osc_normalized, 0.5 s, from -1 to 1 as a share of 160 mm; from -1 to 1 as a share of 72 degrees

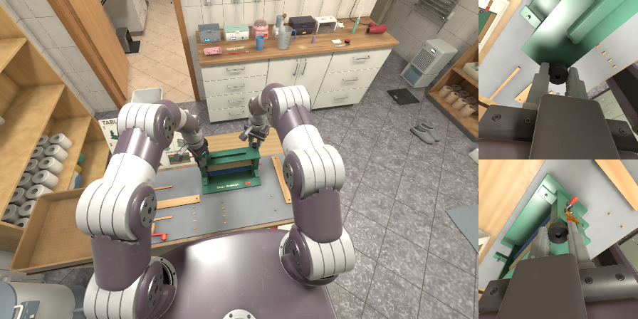R 553 -185 1093, 0 0 -100, -64 -77 0, 28. L 507 64 1095, 0 0 -100, -82 -57 0, 27. Base. Camera 13 -13 1811, 55 -10 -83, -18 -98 0

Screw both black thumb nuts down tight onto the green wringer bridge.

[-0.001, 0.000, -0.002, 0.007, -0.001, -0.804, 0.62, 0.003, -0.004, -0.001, -0.004, 0.003, -0.803, 1.00, 0.000, 0.000, 0.000]
